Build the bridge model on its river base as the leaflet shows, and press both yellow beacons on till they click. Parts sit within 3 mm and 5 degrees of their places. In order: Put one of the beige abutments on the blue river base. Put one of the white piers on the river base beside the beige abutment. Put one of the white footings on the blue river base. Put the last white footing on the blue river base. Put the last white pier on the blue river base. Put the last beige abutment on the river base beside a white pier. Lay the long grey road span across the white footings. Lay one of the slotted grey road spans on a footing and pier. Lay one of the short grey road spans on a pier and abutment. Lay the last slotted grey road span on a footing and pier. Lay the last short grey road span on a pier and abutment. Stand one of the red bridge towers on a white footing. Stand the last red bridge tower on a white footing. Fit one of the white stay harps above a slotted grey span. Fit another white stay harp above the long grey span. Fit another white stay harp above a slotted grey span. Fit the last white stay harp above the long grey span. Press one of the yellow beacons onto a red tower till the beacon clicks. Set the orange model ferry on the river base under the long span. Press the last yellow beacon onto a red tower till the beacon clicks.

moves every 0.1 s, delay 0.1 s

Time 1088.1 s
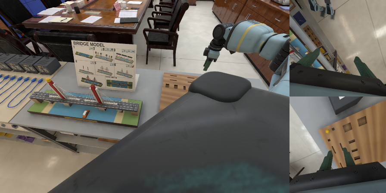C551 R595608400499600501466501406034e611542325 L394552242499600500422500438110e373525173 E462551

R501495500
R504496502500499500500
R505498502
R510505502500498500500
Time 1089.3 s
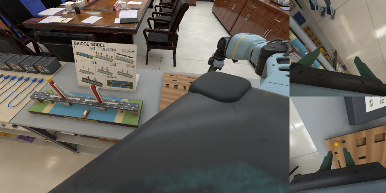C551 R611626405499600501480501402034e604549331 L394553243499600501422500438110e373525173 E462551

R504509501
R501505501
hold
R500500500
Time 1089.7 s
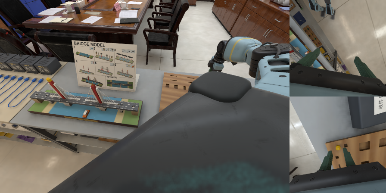C551 R613630405500600501481501402034e602551332 L394553243499600501422500438110e373525173 E462551

hold
hold
hold
R501500500
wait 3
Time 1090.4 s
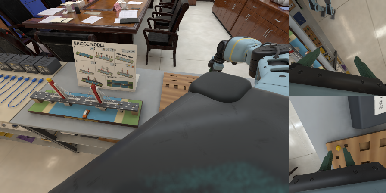C551 R613630405500600501481501402034e602551332 L394553243499600501422500438110e373525173 E462551

R499504499
R498508499
R499513500
R499515500
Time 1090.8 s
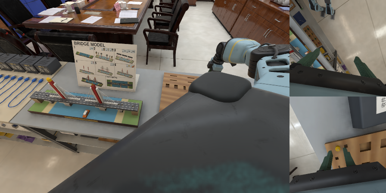C551 R613633405500600501481501402034e601552333 L394553243499600501422500438110e373525173 E462551

R499514500
R500511500
R500508500
R500505500
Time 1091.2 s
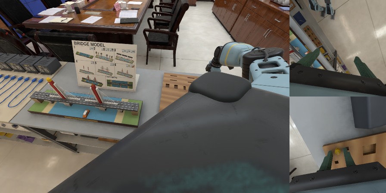C551 R612639405500600501481501402034e598556334 L394553243499600501422500438110e373525173 E462551

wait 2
R500500500
hold
R500500500500499501466
hold
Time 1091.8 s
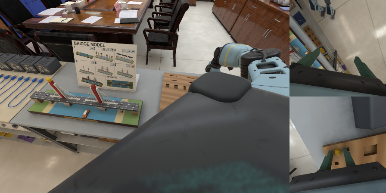C551 R612639405500600501481501402034e598556334 L394553243499600501422500438110e373525173 E462551

R500500500500500500500
hold
hold
hold
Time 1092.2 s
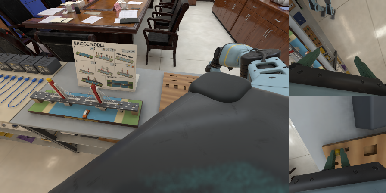C551 R612639405499600501481501402017e598557334 L394553243499600501422500438110e373525173 E462551

R500495500
R499490500
R498485499
R497480498
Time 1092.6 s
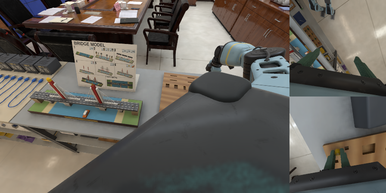C551 R612637405499600501481501402017e599555333 L394553243499600501422500438110e373525173 E462551

R490473496
R480469493
R465472488
R452476484
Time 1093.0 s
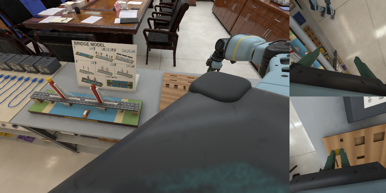C551 R605625403499600502481502402017e606548329 L394553243499600501422500438110e373525173 E462551

R445479481499499500500
R442481480
R441482480
R441483480
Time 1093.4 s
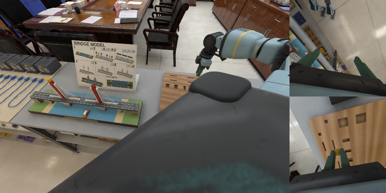C551 R581615394500600502482502402017e612543325 L394553243499600501422500438110e373525173 E462551

R441483480499499501500
R441483480e489499511
R442483480e484497515
R442483480e480499517
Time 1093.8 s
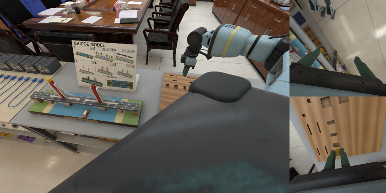C551 R555608385499600501483501402017e608543328 L394553243499600501422500438110e373525173 E462551

R442484480499499500500
R442485480
R441485480
R441485480
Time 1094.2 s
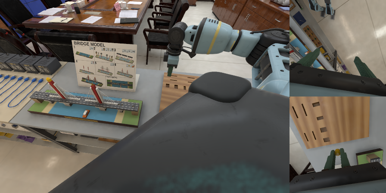C551 R530600376499600500483500401017e598543335 L394552242499600501422500438110e373525173 E462551

R441485480
R441485480500499500500
R441486480e453495516
R440487480e450493513
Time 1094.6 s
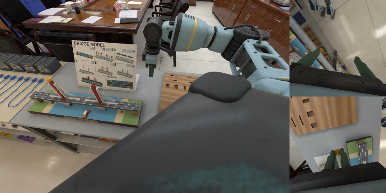C551 R503594367499600500484500401017e580543344 L394552242499600501422500438110e373525173 E462551

R441487480e448494510
R441488480500499501500e446496507
R441488480e445495503
R441488480e443493498
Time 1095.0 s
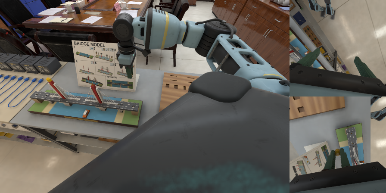C551 R477588358499600500485499401017e557541349 L394553243499600501422500438110e373525173 E462551

R441489480e442493493
R441489480500499501500e442493489
R448493482
R458498486
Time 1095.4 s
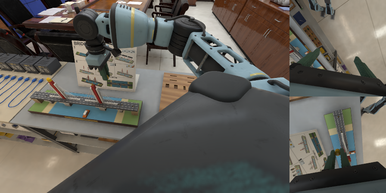C551 R451583349498600499486499401017e531538346 L394553243499600501422500438110e373525173 E462551

R471502491
R482505494
R489506497
R493505498
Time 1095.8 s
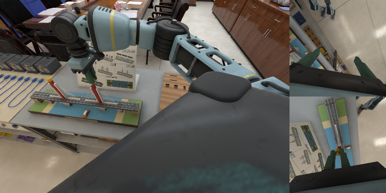C551 R439585345498600499486499401017e517538341 L394553243499600501422500438110e373525173 E462551

R497503499
hold
hold
R500500500
hold
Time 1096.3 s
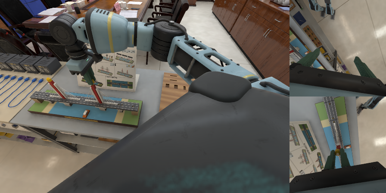C551 R438586344498600499486499401017e516539340 L394553243499600501422500438110e373525173 E462551

R499501499
R498502499501500499500
R497502499
R497502499
R498503499
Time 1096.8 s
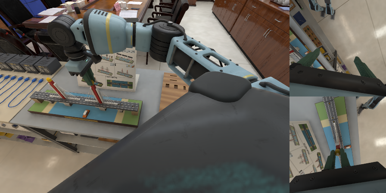C551 R437586344499600500486500401017e514539340 L394553243499600501422500438110e373525173 E462551

R499504499
R500504500
R500504500
R500504500
